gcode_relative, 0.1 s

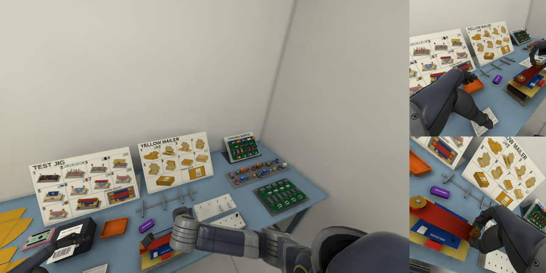R 409 -33 104, -1 -1 -100, 100 -6 -1, 24, tips 17 26 125, 24 64 126, 7 66 125, -10 43 56, -22 42 51. L 412 304 147, 0 -56 -83, -94 29 -19, 96, tips 15 12 123, 21 -106 124, 4 -106 125, -13 -107 122, -28 -104 102. Base. Camera 117 -28 715, 80 -30 -53, -35 -94 0

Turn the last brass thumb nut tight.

T1 G91 G1 X-0.1 Y-0.1 Z-1.0 A0.4 B0.0 C11.8 S31.9
T1 M100 (thumb) -0.8 -1.8 0.0
T1 M100 (index) 0.2 2.9 0.0
T1 M100 (middle) 0.0 1.9 0.0
T1 M100 (ring) 0.1 -0.8 1.9
T1 M100 (little) -0.6 -0.1 1.2
T2 G91 G1 X-0.3 Y-0.4 Z0.2
